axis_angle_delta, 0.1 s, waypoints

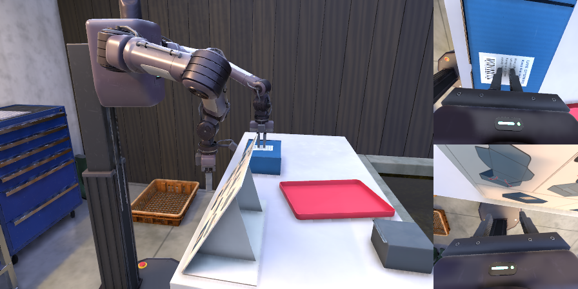R 311 -106 890, -1 3 -100, 3 -100 -3, 60. L 553 301 897, 3 0 -100, 98 -17 3, 16. Base. Camera 366 -1028 1342, -3 95 -31, 100 2 -2

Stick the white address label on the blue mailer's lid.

right position: 0.0 0.0 0.0; rotation: 0.86 -0.51 0.05 0.1; gripper: 6.1
left position: 0.0 0.0 -0.2; rotation: 0.20 -0.84 0.51 0.1; gripper: 5.4
base: 0.0 0.0 0.0
